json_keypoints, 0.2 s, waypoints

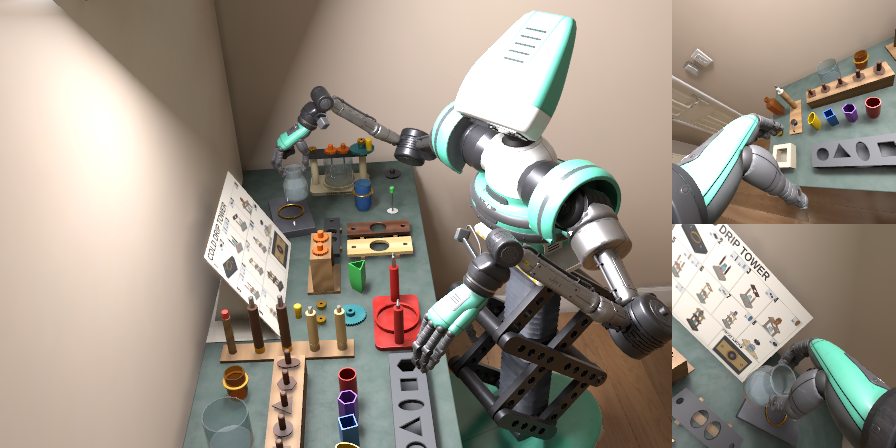R 428 -523 244, -1 0 -100, 98 -21 -1, 43, tips 15 18 124, 24 76 125, 6 77 125, -10 43 56, -22 42 51. L 471 371 309, 0 0 -100, -100 0 0, 96, tips 15 12 123, 21 -106 124, 4 -106 125, -12 -107 122, -28 -104 102. Base. Camera 991 1209 1226, -31 -78 -54, -91 41 -8
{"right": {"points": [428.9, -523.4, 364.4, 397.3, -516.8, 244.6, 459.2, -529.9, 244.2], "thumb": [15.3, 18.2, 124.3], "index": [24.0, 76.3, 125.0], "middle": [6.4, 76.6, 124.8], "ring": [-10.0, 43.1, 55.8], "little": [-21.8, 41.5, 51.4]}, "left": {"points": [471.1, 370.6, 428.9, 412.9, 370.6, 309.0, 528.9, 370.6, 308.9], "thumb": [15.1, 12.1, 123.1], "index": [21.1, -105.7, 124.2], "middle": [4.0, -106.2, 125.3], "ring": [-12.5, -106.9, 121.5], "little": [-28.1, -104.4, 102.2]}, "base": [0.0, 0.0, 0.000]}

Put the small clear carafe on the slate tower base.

{"right": {"points": [421.4, -637.6, 281.1, 400.1, -624.5, 161.3, 441.0, -650.5, 161.0], "thumb": [16.2, 33.6, 121.1], "index": [23.3, 68.3, 123.5], "middle": [6.3, 67.7, 122.7], "ring": [-10.3, 42.5, 56.0], "little": [-21.1, 40.6, 52.3]}, "left": {"points": [470.3, 371.3, 429.1, 412.3, 371.3, 309.1, 528.3, 371.3, 309.2]}, "base": [0.0, -0.2, 0.000]}
